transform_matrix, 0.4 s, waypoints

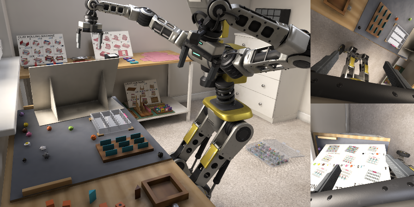R 586 -318 317, 15 0 -99, -88 -45 -13, 110. L 284 369 332, 17 -28 -94, 41 -85 33, 110. Base. Camera 615 1116 551, -24 -90 -37, -97 26 1
right matrix: 0.443 -0.884 0.147 0.586 -0.894 -0.448 -0.001 -0.318 0.066 -0.131 -0.989 0.317; gripper: 0.110
left matrix: 0.897 0.409 0.170 0.284 0.442 -0.851 -0.284 0.369 0.029 0.329 -0.944 0.332; gripper: 0.110
base: 0.000 0.000 0.000

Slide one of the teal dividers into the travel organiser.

right matrix: 0.443 -0.884 0.148 0.587 -0.894 -0.448 -0.001 -0.318 0.067 -0.131 -0.989 0.317
left matrix: 0.914 0.376 0.152 0.283 0.404 -0.821 -0.404 0.366 -0.027 0.430 -0.902 0.309
